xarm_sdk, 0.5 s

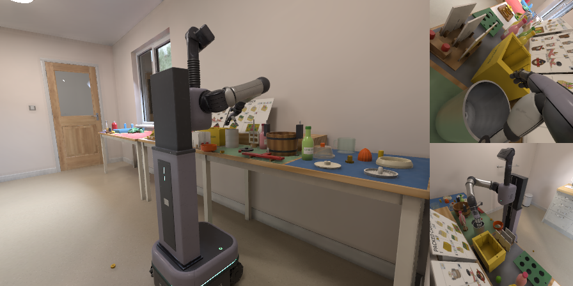R 459 116 895, 0 0 -100, 18 98 0, 81, tips 13 -31 89, 18 110 90, 3 111 91, -10 111 88. Base. Camera -633 -916 998, 66 74 -15, 74 -67 -3
arm.set_servo_cartesian([459.0, 116.1, 894.7, 180.0, -0.2, 169.8])
arm.set_gripper_position(850)
arm.move_thumb(12.9, -31.0, 88.7)
arm.move_index(17.8, 110.1, 89.8)
arm.move_middle(3.5, 110.7, 90.9)
arm.move_ring(-10.1, 111.3, 88.0)
base.move(0.0, 0.0, 0.0)

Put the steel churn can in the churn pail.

arm.set_servo_cartesian([458.7, 116.1, 862.4, 179.7, 0.1, 170.4])
arm.move_thumb(12.2, -31.3, 88.9)
arm.move_index(17.7, 110.2, 89.7)
arm.move_middle(3.8, 110.5, 90.3)
base.move(-0.1, -0.1, 0.0)
